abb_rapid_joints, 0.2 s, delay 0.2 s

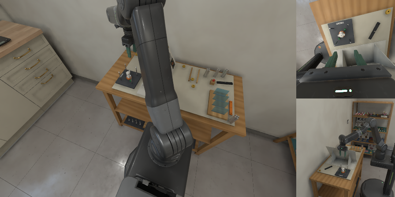R joints -46 40 69 1 71 -38, 500 362 250, -1 1 -100, 99 -12 -1, 53. Torso joints 498. Base. Camera -102 27 728, 53 20 -82, 35 -94 0
MoveAbsJ [-45.7,40.4,68.5,0.7,71.2,-37.6], vmax, fine, tool0;
g_MoveTo 53.2;
Set_torso [498.3];
Set_base [0.0,0.0,0.0];

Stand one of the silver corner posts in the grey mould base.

MoveAbsJ [-36.4,34.6,66.5,0.2,79.1,-33.9], vmax, fine, tool0;
g_MoveTo 39.9;
